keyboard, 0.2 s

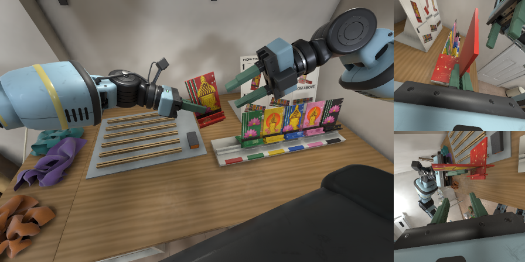R 92 195 298, -83 55 -8, 54 84 8, 48. L 13 272 344, 93 37 9, 19 -24 -95, 3. Base. Camera 512, 0 73 68, 100 0 0

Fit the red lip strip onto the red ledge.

L> x3 B -7 -17 -2.4
